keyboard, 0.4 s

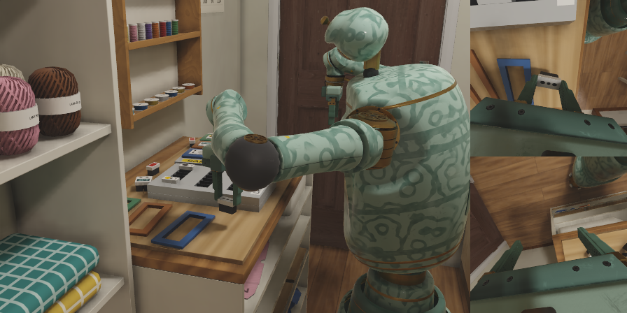R 354 414 1723, 1 100 0, -30 0 -96, 110. L -19 444 1057, 0 100 -1, 82 0 -57, 43. Base. Camera 532, 0 31 95, 100 0 0

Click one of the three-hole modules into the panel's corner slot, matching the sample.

L> d8 r19 w74 q9 x10
